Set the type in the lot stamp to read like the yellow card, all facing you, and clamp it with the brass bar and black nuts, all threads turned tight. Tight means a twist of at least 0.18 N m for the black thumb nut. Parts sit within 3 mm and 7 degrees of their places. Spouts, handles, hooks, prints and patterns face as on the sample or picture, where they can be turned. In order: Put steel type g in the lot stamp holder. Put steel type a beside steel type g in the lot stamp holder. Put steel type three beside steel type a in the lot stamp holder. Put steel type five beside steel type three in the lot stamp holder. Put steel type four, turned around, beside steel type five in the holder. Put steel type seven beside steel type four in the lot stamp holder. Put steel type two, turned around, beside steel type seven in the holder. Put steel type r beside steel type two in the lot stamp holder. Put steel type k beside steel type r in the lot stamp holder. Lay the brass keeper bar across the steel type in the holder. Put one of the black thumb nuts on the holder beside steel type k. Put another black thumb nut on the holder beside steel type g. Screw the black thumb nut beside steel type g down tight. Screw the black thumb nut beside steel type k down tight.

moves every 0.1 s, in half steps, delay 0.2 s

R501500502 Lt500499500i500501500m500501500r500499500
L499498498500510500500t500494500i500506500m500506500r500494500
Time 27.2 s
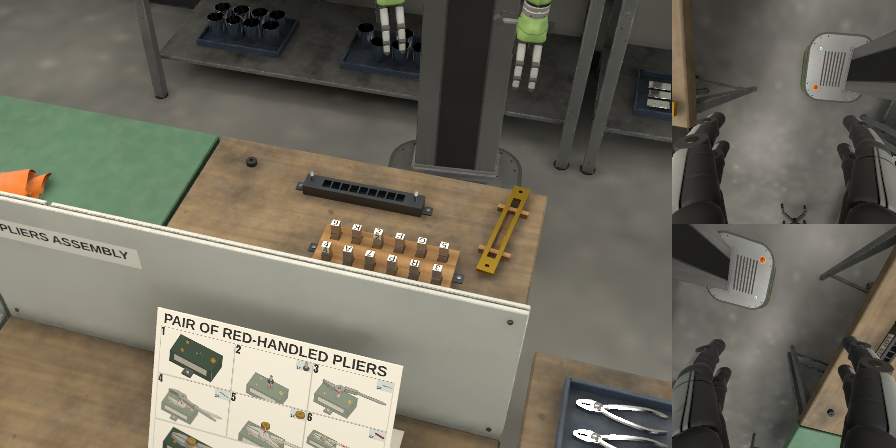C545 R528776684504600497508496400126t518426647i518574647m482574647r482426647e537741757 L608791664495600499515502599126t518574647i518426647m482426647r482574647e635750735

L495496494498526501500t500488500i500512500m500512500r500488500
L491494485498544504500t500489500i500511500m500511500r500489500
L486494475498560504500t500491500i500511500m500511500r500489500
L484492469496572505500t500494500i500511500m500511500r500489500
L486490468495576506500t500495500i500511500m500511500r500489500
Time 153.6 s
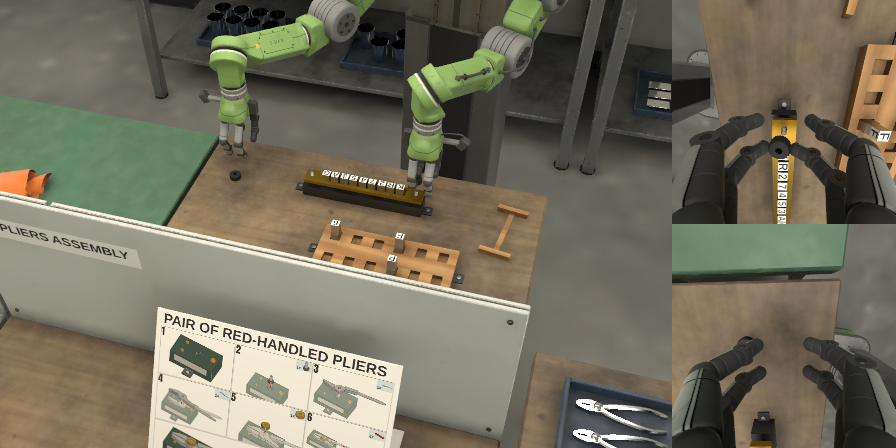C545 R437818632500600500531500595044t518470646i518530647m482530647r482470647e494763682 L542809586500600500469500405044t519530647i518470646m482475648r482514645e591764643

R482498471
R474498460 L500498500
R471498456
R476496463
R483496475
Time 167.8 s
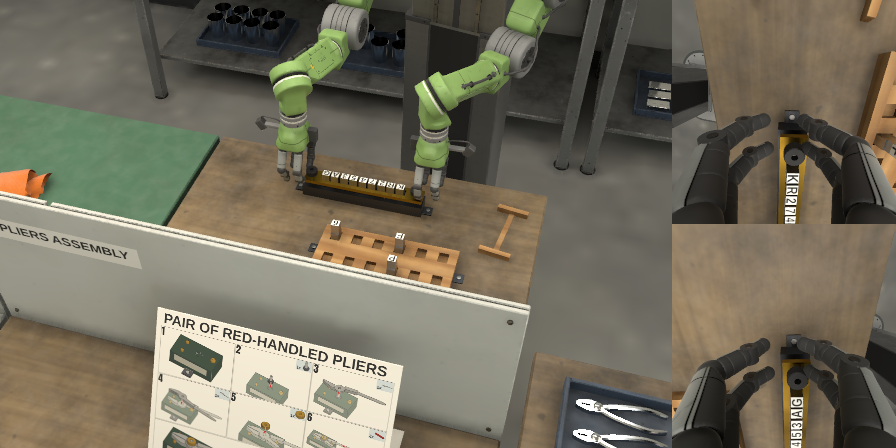C545 R472816604500600501530499595030t518477646i518523647m482533648r482480646e501765674 L545816588500600499470499405029t519522647i518477646m482480646r482532648e595768647

R525498529m500484497 L476500473r500486497
R511498563m500489497 L492500441
R487498558m500499500 L515496448r500499500
R466500531m500503501 L535498473r500503501
R453502518m500504501r500510498e492490499 L549500482m500511498e508502504
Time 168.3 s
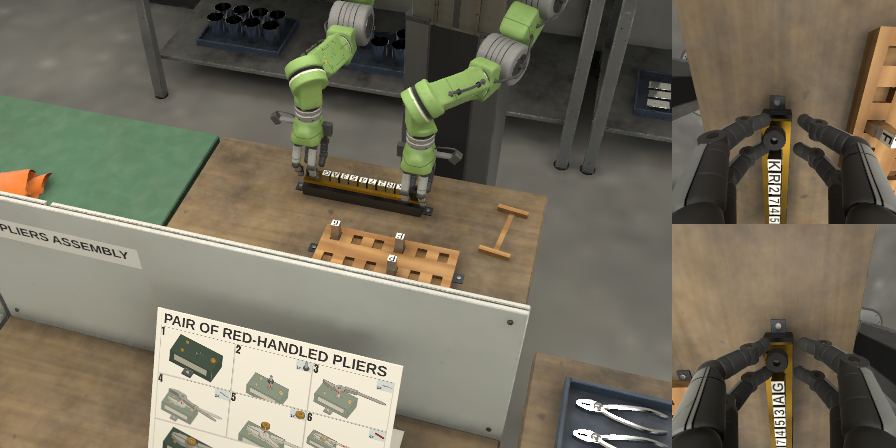C545 R479815610500600499530501595030t518477646i518523647m482518645r482468648e505766682 L539816582499600501469501405029t519522647i518477646m482468648r482519646e589767640

R457502510m500503501r500516498 L545498490m500516497
R476502473r500516497 L526498528m500516497
R495500438r500507499 L505502565m500507499
R518498445r500499500 L481500557m500499500
R538498473 L466500531m500497501
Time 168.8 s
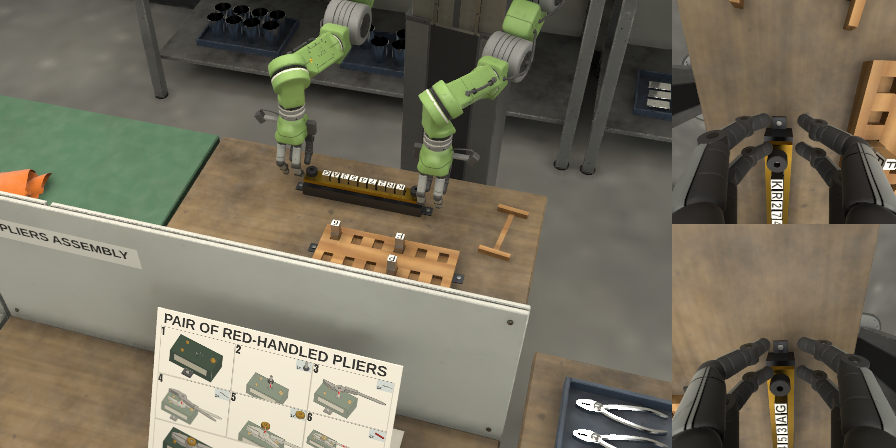C545 R470816608500600500531500595030t518477646i518523647m482522647r482481646e502765680 L547816584500600500469500405029t519522647i518477646m482480646r482522647e592768643

R547498486m500491498r500497501 L459502519m500497501
R538498493m500485497 L466502509r500487497
R525498529m500485497 L478500472r500486497
R511498563m500489498 L491498439
R486500557m500499500 L514496449r500499500
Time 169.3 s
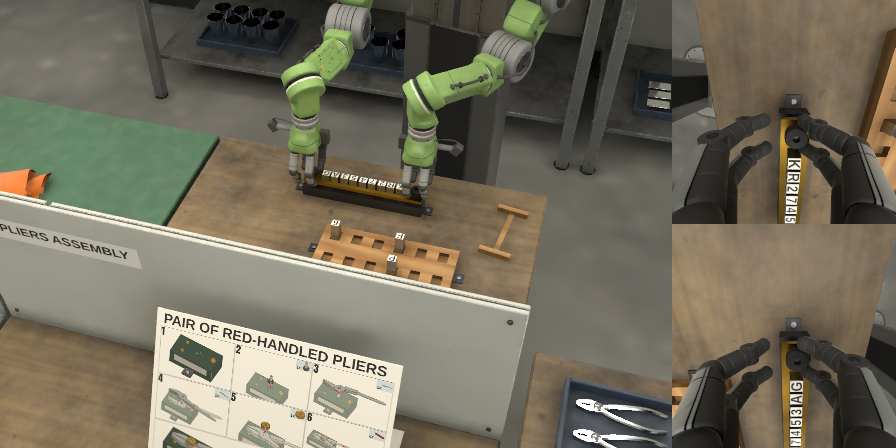C545 R479816603499600500530500595030t518477646i518523647m482524647r482478647e503765674 L539817590500600500469500405029t519522647i518477646m482478647r482524647e592769645

R466500531m500503501 L536498475r500503501
R455502520m500504501r500510498 L549500482m500511498
R459502509r500515497 L545500490m500516497
R475500471r500516496 L526498528m500516496
R495498438m500501500r500507498 L506498564m500507498
